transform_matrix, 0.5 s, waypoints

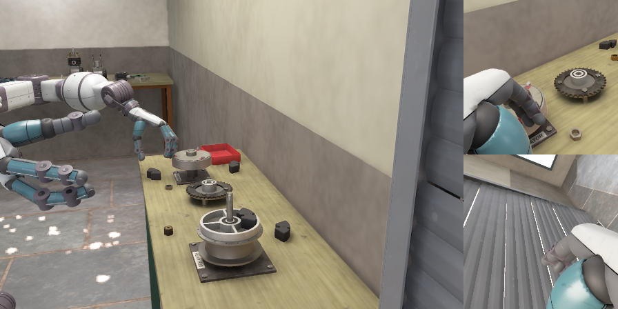R 616 -522 359, 99 -3 11, 2 -91 -41, 119, tips 21 -14 152, 30 130 154, 6 130 155. L 649 305 96, 6 -37 -93, -99 13 -11, 68, tips 22 -15 153, 30 -100 155, 12 -108 155. Base. Camera 767 -1167 541, 9 95 -30, 100 -10 -1
right matrix: -0.113 0.016 0.993 0.616 -0.407 -0.913 -0.031 -0.522 0.906 -0.408 0.110 0.359; gripper: 0.119; thumb: 0.021 -0.014 0.152; index: 0.030 0.130 0.154; middle: 0.006 0.130 0.155
left matrix: -0.159 -0.986 0.055 0.649 -0.919 0.128 -0.373 0.305 0.361 -0.110 -0.926 0.096; gripper: 0.068; thumb: 0.022 -0.015 0.153; index: 0.030 -0.100 0.155; middle: 0.012 -0.108 0.155
base: 0.000 0.000 0.000

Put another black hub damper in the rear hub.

right matrix: -0.111 0.015 0.994 0.617 -0.406 -0.913 -0.032 -0.520 0.907 -0.407 0.107 0.358
left matrix: -0.062 -0.998 -0.031 0.636 -0.918 0.069 -0.392 0.344 0.393 0.004 -0.920 0.062; gripper: 0.065; middle: 0.006 -0.101 0.154
base: 0.000 0.001 0.003
